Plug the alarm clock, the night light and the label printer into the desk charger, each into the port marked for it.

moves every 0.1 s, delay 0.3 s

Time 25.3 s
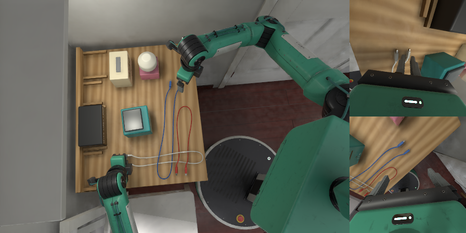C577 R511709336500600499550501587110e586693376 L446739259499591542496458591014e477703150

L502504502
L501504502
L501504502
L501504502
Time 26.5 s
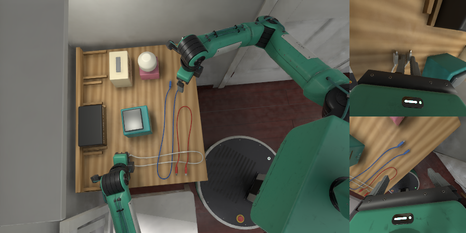C577 R511709336500600499550501587110e586693376 L447743261499591542496458591014e477706151

L501500500501499501500
L501501501
L501501503
L501502505
L501502505
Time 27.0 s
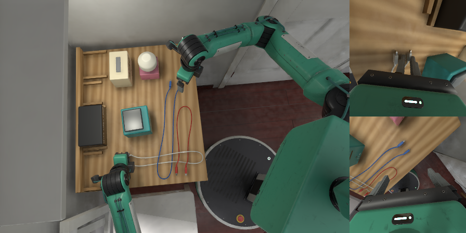C577 R511709336500600499550501587110e586693376 L447743261498590543496457590014e478706151

L501503505498500500500
L501502504491500500500
L501502504484500499497
L501503505481500499500
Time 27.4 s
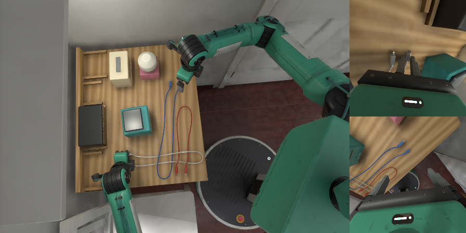C577 R511709336500600499550501586110e586693376 L447744263497590543496457590015e478706152

L501503503480500499500
L501504501480500499500
L501504500482500500500
L501502500489500500500
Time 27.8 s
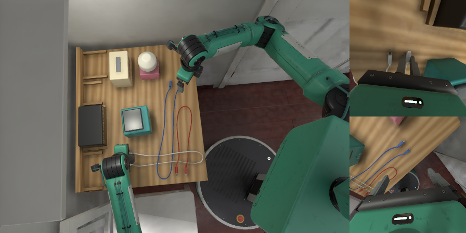C577 R511709336500600500550501587110e586693376 L447745265499598521495479598013e473705163

hold
L501501499
hold
L501501499500500500494
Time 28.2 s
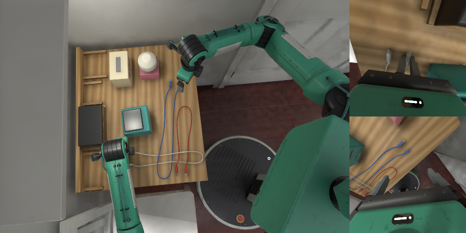C577 R511709336500600499550501587110e586693376 L447746265500600500495500600013e470702175

L501501499500500500494
L501501499500500500494
hold
hold
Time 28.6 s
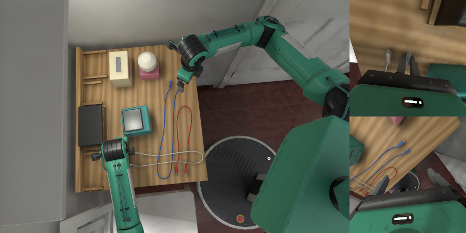C577 R511709336500600499550501587110e586693376 L447746265499600500495500600012e470702176

hold
R489500497496498501460e495495500 L501488500
R476501494492496503460e491489501 L503473500
R464501491489494505460e486481502 L508458501501499500500e492484503
R457502489486492506460e482479500 L515451501500498500500e487471502
R452501489485491506460e477489493 L521449503500498500500e483458502
R451502489484491507460e473501486 L528453505500498500500e483453503
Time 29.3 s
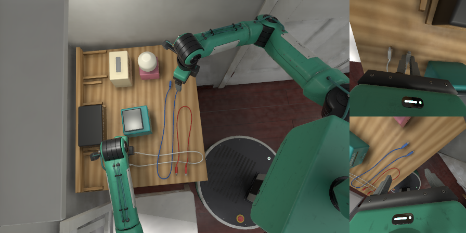C577 R506710335498600494548506588083e585691377 L448741265499600500495500600012e469700176

R451502489484492507476 L538465507500498499500e487459506
R452501489484492507500 L547476509500498499500e491468510
R453500487484491507500 L551488514500498499500e494478518
R455501484485492507500 L550496520500497500500
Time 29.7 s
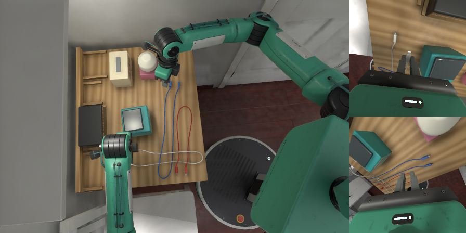C577 R486711331493596472535529589004e576686374 L456721267499600501492499600012e462684176

R459500478485492506500 L541499533
R464499471484491505500 L529500544500498499500
R471497463483491504500 L518505550500498499500
R477497458484492504500 L512512550500498500500
